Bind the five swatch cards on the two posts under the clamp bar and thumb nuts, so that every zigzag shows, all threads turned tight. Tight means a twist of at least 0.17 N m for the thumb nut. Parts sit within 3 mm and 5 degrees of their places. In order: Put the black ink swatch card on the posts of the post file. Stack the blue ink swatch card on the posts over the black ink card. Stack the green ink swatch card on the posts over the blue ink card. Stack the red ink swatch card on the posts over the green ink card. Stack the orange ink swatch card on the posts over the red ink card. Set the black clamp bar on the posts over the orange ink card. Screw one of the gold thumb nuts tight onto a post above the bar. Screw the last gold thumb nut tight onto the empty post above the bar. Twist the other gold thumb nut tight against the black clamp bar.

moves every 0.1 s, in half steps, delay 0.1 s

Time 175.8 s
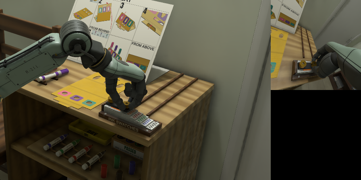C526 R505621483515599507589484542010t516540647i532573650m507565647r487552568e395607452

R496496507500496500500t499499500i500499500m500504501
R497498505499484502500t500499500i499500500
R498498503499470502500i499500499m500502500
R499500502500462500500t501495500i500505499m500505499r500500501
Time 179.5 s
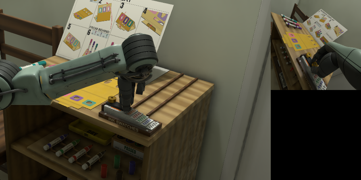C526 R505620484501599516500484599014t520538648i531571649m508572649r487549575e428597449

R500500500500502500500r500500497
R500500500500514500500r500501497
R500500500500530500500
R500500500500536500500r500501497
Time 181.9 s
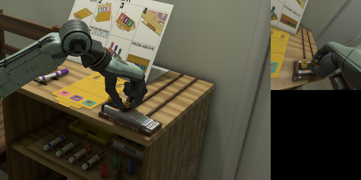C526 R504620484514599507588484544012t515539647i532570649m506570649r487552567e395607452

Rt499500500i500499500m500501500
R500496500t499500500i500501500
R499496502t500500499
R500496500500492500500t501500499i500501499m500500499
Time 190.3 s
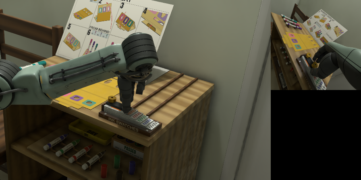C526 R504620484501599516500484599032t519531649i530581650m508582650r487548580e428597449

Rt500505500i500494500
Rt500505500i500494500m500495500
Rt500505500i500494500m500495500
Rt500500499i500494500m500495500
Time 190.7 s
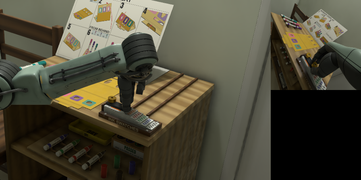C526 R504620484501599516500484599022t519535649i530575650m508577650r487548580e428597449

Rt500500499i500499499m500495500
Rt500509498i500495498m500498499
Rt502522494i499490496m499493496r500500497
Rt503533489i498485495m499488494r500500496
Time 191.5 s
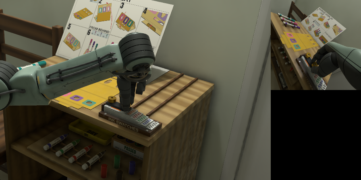C526 R504620484502599515508485599015t518538648i531571650m508573649r487548575e426598449

R500500500500536500500t506529490i497486495m500487494r500501497
R499500502501536498500t508532488i496484494m500486493r500501497
R499500502501538498500t510533487m499484493r500501497
R500500500501538498500r500501497
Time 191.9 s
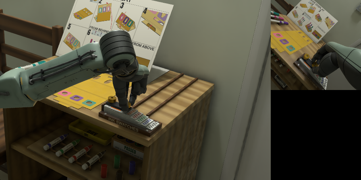C526 R504620484506599514534485593014t515538648i531570650m509573649r487549571e416602449

R502500501500538500500t512533487m498483492
R504502500500538500500
R504500500501538498500r499502499
R506500499501538498500
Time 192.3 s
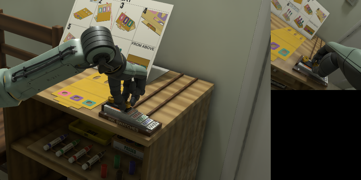C526 R503620484509599512559485580013t515539648i531567649m507574650r487550568e407605451

R506502499500538500500t514533487i497488495m500481491
R507502497500540500500
R503502499500538500500t516532487i496485493m500483491
R502500501499538497500
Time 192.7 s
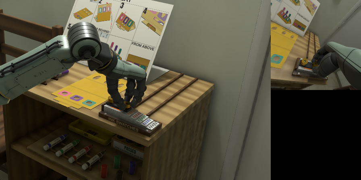C526 R504620484512599510578485560012t513540648i532569650m507573650r486552568e400606452

R502500501499530497500
R504500498
R505500496500506500500
hold
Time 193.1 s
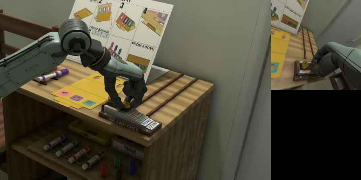C526 R504620485514599507588484544013t518539648i531568649m507574650r486552568e395607453

hold
Rt506517495i498493498m500490496
R505498496t499500500i500501500m500499500
R505498496t498499500m500501500
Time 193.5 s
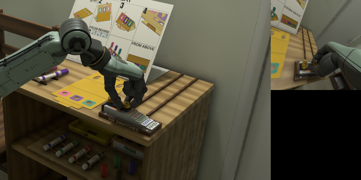C526 R504620485514599507589485544013t520540648i531568649m507575650r486552568e395607453

R505498496501498498500t498499500
R503498495500486500500t498500499i500500499m500501499
R503498495498472499500i500500499
R502500497500464500500t499497499i499504499m500505500r500500501
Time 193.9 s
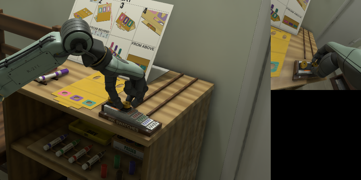C526 R504620484514599508585484550019t518536648i532572649m507576650r486552568e396607452

R502500497500462500500t500493500i500510500m500507500r500498505
R502498497500462500500t501493500i500511500m501505500r500499506
R501498498500462500500t501496501i499508501m501502500r500499506
R500500500500462500500t501500501i499502501r501499506
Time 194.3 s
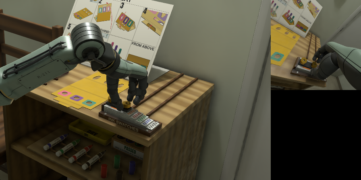C526 R504619484512599511568484571033t518530648i532582649m508582650r486551573e403606451

R500500500499462502500r501498505
R500500500501464503500i500498500r500498504
R503500499502464501500
R503500499500464500500
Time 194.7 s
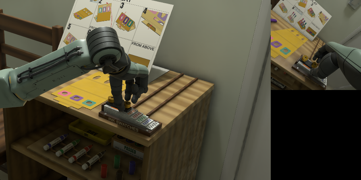C526 R504619484508599514546484588033t519530649i531582650m508582650r486549579e411604450

R501500498500464500500r500500501
R500500500499464502500
R500500500499464502500
R502502501500464500500
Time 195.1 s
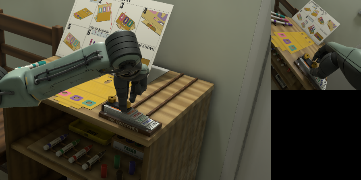C526 R504619484504599515519485597032t519530649i531582650m508582650r486548580e421600449

R503506499500466500500
R500504500500480500500
R500500500
hold
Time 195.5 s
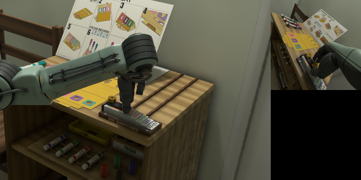C526 R504620484501599516500484599032t519530649i531582650m508582650r486548580e428597449

hold
R500490500
R500480500
R499472502
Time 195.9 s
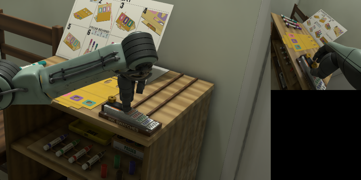C526 R504619484501599516500484599032t519530649i531582650m508582650r486548580e428597449

R492470505502500501500
R482478510
R473490516
R468498520502500501500
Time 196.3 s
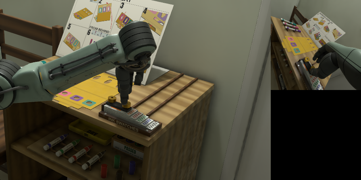C526 R502614485501599516501484599032t519530649i531582650m508582650r486548580e429597449

R466502521
R470510519503500499500
R476516516
R486522508
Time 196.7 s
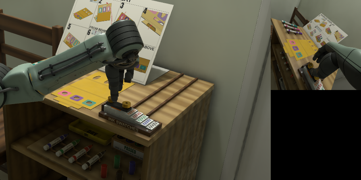C526 R495615490501598518501482598032t519530649i531582650m508582650r486548580e423600450

R494524501
R500522500
R502516501
R500510500
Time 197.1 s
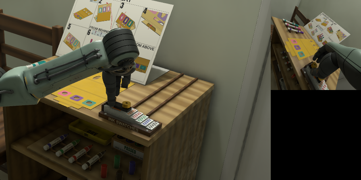C526 R494620490501598518501482598032t519530649i531582650m508582650r486548580e419601451

hold
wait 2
R500498500t500504500i500497500m500497500
Rt500506500i500495500m500495500
R501498503m500495500
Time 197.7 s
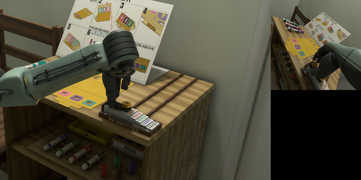C526 R494620490501598518501482598029t519532649i531580650m508581650r486548580e419601451

R499498502502502501500t500501500i500495500m500495500
R500498500502514501500i500495500m500495500
R500500500500528500500t500499499i500495500m500495500
R497500501500536500500i500495500m500495500
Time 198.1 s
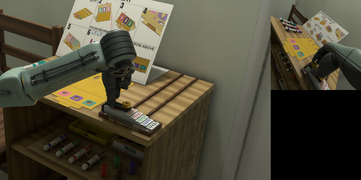C526 R494620491502598518508482598021t519534649i531574650m508574650r486548580e418602451

R497500501500538500500i500499500m500495500
R497500501500536500500t501508499i499497499m500497499
R498502499501536498500t502521495i498492497m499492496r500500497
R498502499501536498500t503532489i497486494m499486492r500500496
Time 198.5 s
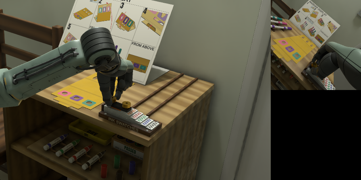C526 R494620491506598517535482592018t519535648i531572650m508572651r486548580e408605451

R497500501498536499500
R499500502498536499500t504526491i498486495r500500497
R502500501500538500500t505521493i498489496m500487494r500500497
R502500501501538498500t507523493i498488496m499486494r500500497
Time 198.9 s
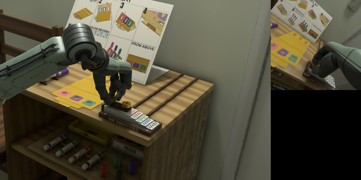C526 R493620491511598514559482579014t516538648i531570649m508573650r486548575e398606452

R500500500501536498500t508527491i497488496m499485493r500501497
R500500500500536500500t510530489i497486495m498483492r500501497
R499500502500538500500t511531488i497485494m499482491r500501497
R499500502501538498500i497484493m499484492r500501497
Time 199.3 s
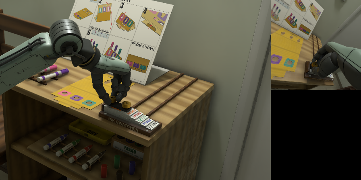C526 R494620491514598511578482560013t514539647i531570650m507571650r486549571e390607452

R499500502501534498500t513531488r500501497
R500498500500522500500
Rt517530488i496485494r500502498
hold
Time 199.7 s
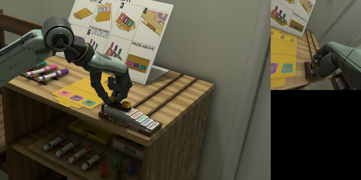C526 R494620491516598508588482543012t511540647i532569649m506571650r486550568e385607451

Rt518531488
Rt514523493i497488496m500488495
Rt504508498i499495498m500496498
R499496502t499500500i500499500m500501501r500499500
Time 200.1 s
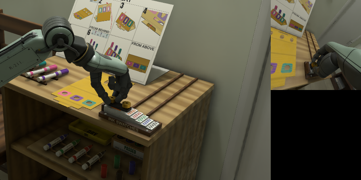C526 R494620490516598508588482543011t513539647i532571650m506569649r486552567e385607451

Rt498499500i499499499m500503501
R498496503500498500500i499500499m500503500
R499496502500484500500t500500499
R501498498500470500500t501498499i500502499m500503499
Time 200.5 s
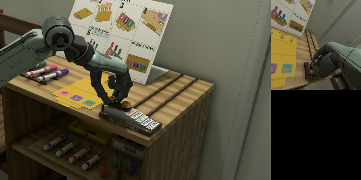C526 R494620491516598508588482545016t510537647i532572649m506573650r486551567e385607451

R502498497500464500500t504494500i500508500m501508500r500499504
R501500498500464500500t507491501i499510500m501508500r500497507
R501498498500464500500t507495502i499507501r500498509
R501500498500464500500i499503501m501502500r500499507
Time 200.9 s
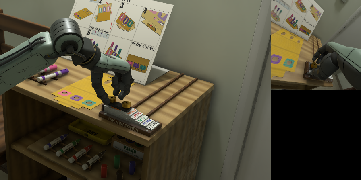C526 R494619491514598512572482566031t515530647i532580649m507580649r486549572e390607452

R503500499500464500500t503501501r500500505
R501500498499464502500r500500503
R501500498499464502500r500500502
R501500498502464501500
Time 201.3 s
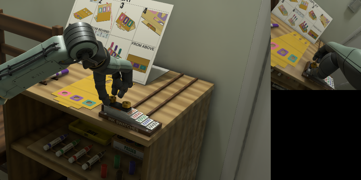C526 R494619491510598515551482584032t519530649i531581650m508581649r486549578e399606452

R502500501502464501500r500500501
R502498501500464500500
R500498500500464500500
R501500498499464502500
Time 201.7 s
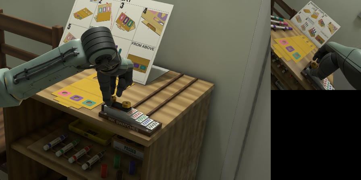C526 R494619491506598518526481595032t519530649i531581650m508581649r486549580e408604451

R503504499499464502500
R502506501500466500500
R500504500500478500500
hold
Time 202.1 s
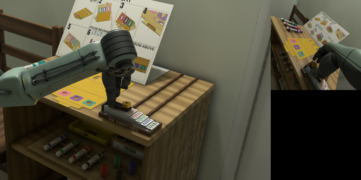C526 R494620491501598518501482598032t519530649i531581650m508581649r486549580e418601451

hold
Rt500502500i500498500m500499500
R500502500t500506500i500495500m500496500
Ri500495500
Rt500505500i500495500m500496500
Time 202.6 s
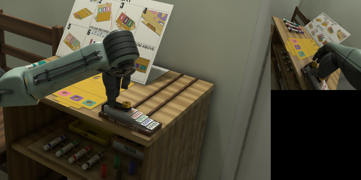C526 R494620491501598518500482598029t519532649i531580650m508580649r486549580e419601451

Rt500499500i500495500m500496500
Ri500495500m500496501
Ri500495500m500496501
Ri500499500m500495500
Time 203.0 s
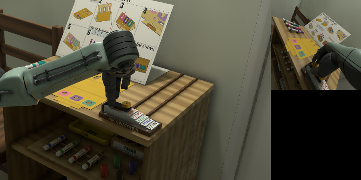C526 R494620491501598518500482598021t519534649i531573650m508574650r486549580e419601451

Rm500494500
Rt500507499i499496499m500497499
Rt502520495i498489497m500491496r500500497
Rt503531489i497484494m499486492
Rt503530489i497484494m499485492r500500496
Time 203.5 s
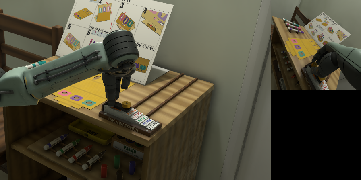C526 R494620491501598518500482598016t520536649i531571650m508571650r486549578e419601451

Rt502522492i498488495m500489494r500500497
R500500500500502500500t502521493r500500497
R500500500502516501500r500500497
R498500499502530501500r500501497
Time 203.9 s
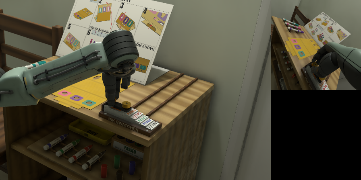C526 R494620491501598518502482598015t520537648i531571650m508571650r486549574e419601451

R497500501500536500500
R497500501501536498500r500501497
R500498500501536498500t506525492i497487496m498485494r500501497
R500498500500538500500t508528490i497486495m498483492r500501497
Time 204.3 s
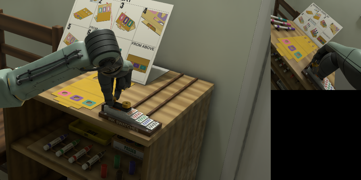C526 R494620491505598517528482594015t516537648i531569649m509573650r486550571e410604451

R500500500500538500500t509531488i497485494m498481491r500501498
R499500502501536498500i496484494m499483492r500501498
R499500502501536498500t511530489
R499500502500538500500t512530489i496485494m500484492
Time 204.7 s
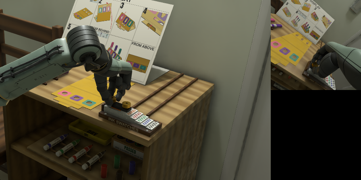C526 R494620491510598515553482583013t514538647i532569650m507571650r486551568e400606451

R499500502500538500500
R500500500500538500500t513531488
R500500500500538500500
R501500498499538497500
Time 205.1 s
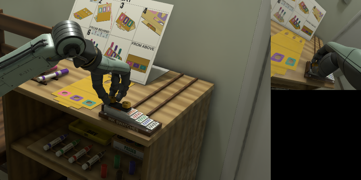C526 R493620491513598512574482565013t517538648i532567649m507573650r486551567e391607452

R503500499499538497500t511530488m499481490
R504500498500536500500
R505500496500522500500
R504500493t503529489i497488496m500476489
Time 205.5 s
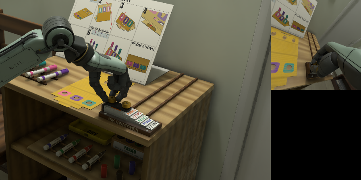C526 R493620492516598508588482545010t523540647i531564648m507574651r486551567e385607451

R505500492501504498500
hold
hold
R504500493t501523492i498493496m499481491
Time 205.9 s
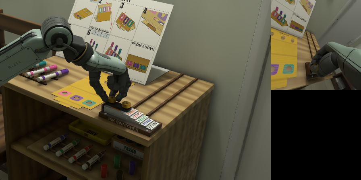C526 R493620492516598508588482543010t523540648i531563649m509574651r486551567e384607451

Rt500508498i499498499m499493498
R504498490t500499500i500501500m499500500
R503494492m499501500
R504486493i499500500
R504476493497498501500t499500499i499499499m500500499
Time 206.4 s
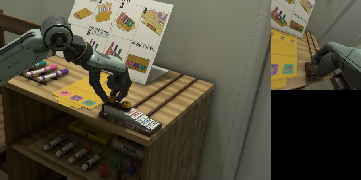C526 R493620492517598508589481543015t524538648i532567650m508576652r486551567e384607451

R504460493496490502500t499499499i499501499m500503499
R509450496497480505500t498494500i500508500m500506499r500499504
R520448491495472509500t498490501i500515501m500507499r500499506
R530452486492466509500t497489501i500517501m500508499r500499506
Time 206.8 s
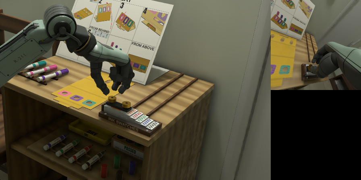C526 R494611490515599508586483549019t523536648i531568649m508578651r486551568e392607453

R539458479492464509500t498488501i500516501m500509500r500499507
R542462474491466511500t498488500i500513500m500510500r500499506
R542464474492466509500t499489500i500511500m500510500r500498505
R541464476492466509500t499494500r500499503
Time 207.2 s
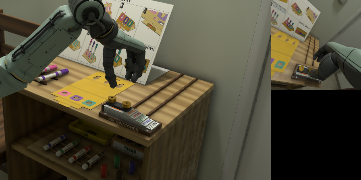C526 R502602486507600504571492570048t520522649i531588650m508589650r486549577e414603453

R534470479493472507500t500498500i500504500
R527476484494480506500
R514488492498490503500
hold
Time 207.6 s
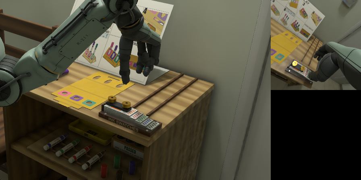C526 R509596481501600500554500584060t519516649i531595650m508596650r486548580e432595452

hold
hold
R500500500
hold
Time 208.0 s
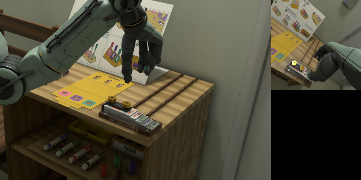C526 R509595481500600500553500585060t520516649i531595650m508596650r486548580e433595452

hold
hold
hold
hold
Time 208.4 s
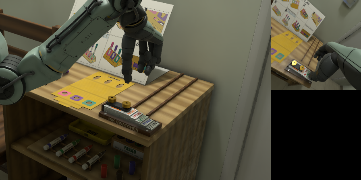C526 R509595481500600500554500584060t520516649i531595650m508596650r486548580e433595452

hold
hold
hold
hold
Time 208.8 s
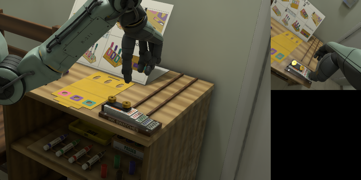C526 R509595481500600500554500584060t520516649i531595650m508596650r486548580e433595452

done
